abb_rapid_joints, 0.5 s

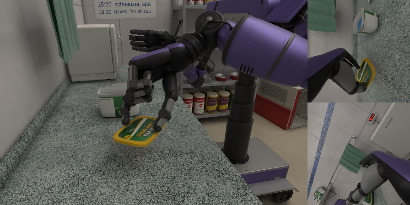R joints 16 13 -26 142 11 -44 104, 626 -9 302, 29 94 16, 95 -30 5, 168, tips 26 -18 216, 37 182 218, 7 183 219, -22 184 213, -49 181 180. L joints 44 70 -30 126 39 -76 -3, 755 599 120, 36 59 -72, -84 54 2, 50, tips 26 -30 218, 27 -133 220, 11 -79 110, -18 -75 98, -38 -73 89. Torso joints 396. Camera 802 1118 408, -15 -90 -41, -99 17 -2
T_ROB_R: MoveAbsJ [15.5,13.5,-26.3,142.2,10.9,-44.4,103.8], vmax, fine, tool0;
T_ROB_R: g_MoveTo 168.0;
T_ROB_R: Set_thumb [26.2,-18.5,216.2];
T_ROB_R: Set_index [36.9,182.3,218.3];
T_ROB_R: Set_middle [6.9,183.1,219.3];
T_ROB_R: Set_ring [-21.9,183.8,212.8];
T_ROB_R: Set_little [-49.1,180.7,180.0];
T_ROB_L: MoveAbsJ [43.8,69.7,-30.0,126.0,38.9,-75.6,-3.5], vmax, fine, tool0;
T_ROB_L: g_MoveTo 49.7;
T_ROB_L: Set_thumb [26.4,-30.0,217.6];
T_ROB_L: Set_index [26.7,-133.2,219.6];
T_ROB_L: Set_middle [10.9,-78.7,109.7];
T_ROB_L: Set_ring [-17.7,-75.1,98.1];
T_ROB_L: Set_little [-38.5,-73.5,88.9];
Set_torso [395.9];

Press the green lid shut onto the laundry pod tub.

T_ROB_R: MoveAbsJ [15.6,13.5,-26.3,142.2,10.9,-44.6,103.8], vmax, fine, tool0;
T_ROB_L: MoveAbsJ [45.0,72.5,-28.2,123.6,57.1,-61.5,-23.0], vmax, fine, tool0;
T_ROB_L: g_MoveTo 34.6;
T_ROB_L: Set_thumb [26.9,-37.7,216.9];
T_ROB_L: Set_index [27.5,-124.9,218.8];
T_ROB_L: Set_middle [11.0,-78.3,110.0];
T_ROB_L: Set_ring [-18.4,-76.2,97.6];
T_ROB_L: Set_little [-37.5,-72.7,88.9];
